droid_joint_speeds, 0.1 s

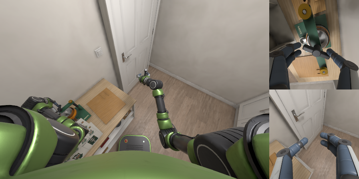R joints -12 4 109 38 -56 71, 661 -56 378, 87 3 -49, 5 -100 1, 33, tips 0 -26 145, 12 24 147, -12 25 146. L joints 63 17 91 17 -78 151, 344 680 251, -8 -5 -100, 84 54 -9, 69, tips 0 43 146, 12 -43 146, -12 -43 147. Torso joints 838. Base. Head 2 58. Camera 103 5 1009, 53 2 -85, 3 -100 0

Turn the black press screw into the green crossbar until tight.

[-0.01, 0.00, -0.01, -0.01, 0.00, 0.00, 0.74, 0.000, 0.000, 0.000, 0.000, 0.000, 0.000, 0.000, 0.000, 0.000, 0.00, 0.01, -0.02, 0.00, 0.01, 0.00, 0.44, 0.000, 0.000, 0.000, 0.000, 0.000, 0.000, 0.000, 0.000, 0.000, 0.000, 0.000, 0.000, 0.00, 0.00, 0.00]
